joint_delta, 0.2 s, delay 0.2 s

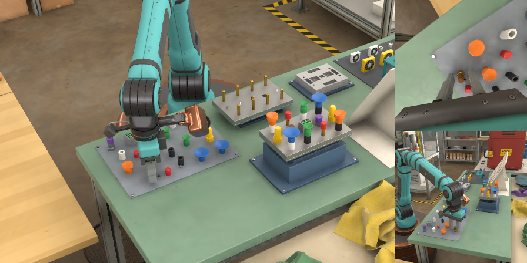R joints 11 19 84 0 76 -106, 830 -156 20, 0 0 -100, -100 -9 0, 33. Camera 2078 -114 1068, -80 5 -60, 11 99 -6

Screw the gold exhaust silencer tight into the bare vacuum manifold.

R500501502500496500476
